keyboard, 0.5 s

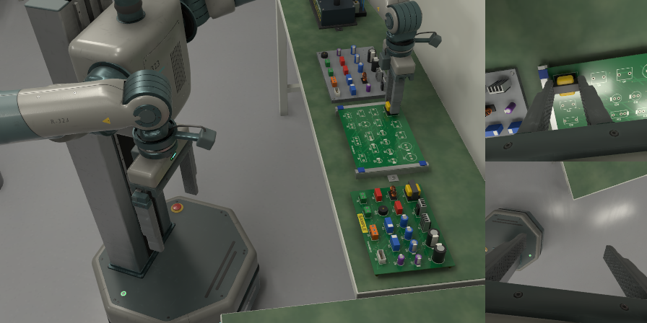R -177 772 683, 0 100 0, -37 0 -93, 128. L 333 991 1239, 0 100 0, 8 0 -100, 39. Base. Camera 1039, -5 69 72, 100 7 0

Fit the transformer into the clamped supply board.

L> r1 z15
